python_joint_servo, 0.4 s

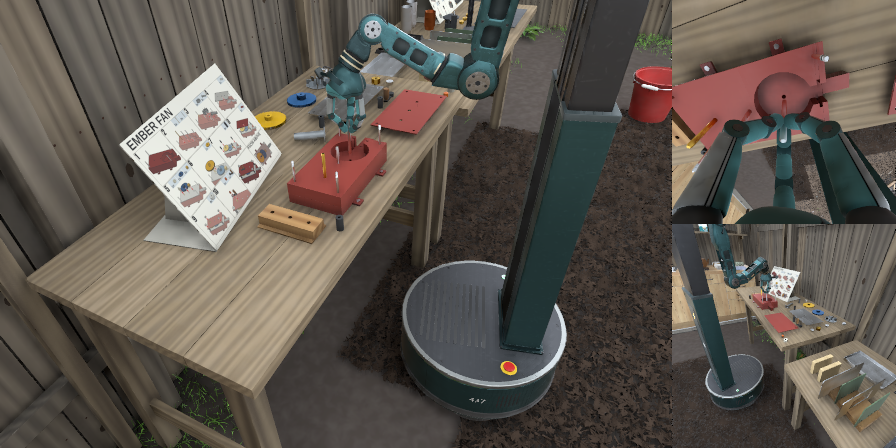R joints 1 0 120 19 -84 154, 418 33 950, 0 0 -100, -87 -50 0, 3, tips 0 -9 152, 7 4 152, -10 6 152. Torso joints 788. Base. Camera 161 1105 1543, 22 -74 -64, -97 -23 -6
arm.servo_j([0.010, -0.003, 2.093, 0.337, -1.472, 2.684])
arm.gripper.move(0.003)
arm.move_thumb(0.000, -0.009, 0.152)
arm.move_index(0.007, 0.004, 0.152)
arm.move_middle(-0.010, 0.006, 0.152)
torso.move(0.788)
base.move(0.000, 0.000, 0.000)

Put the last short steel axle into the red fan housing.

arm.servo_j([0.003, -0.017, 2.061, 0.333, -1.427, 2.671])
arm.gripper.move(0.000)
arm.move_thumb(0.000, -0.002, 0.148)
arm.move_index(-0.002, -0.001, 0.147)
arm.move_middle(-0.001, 0.000, 0.146)
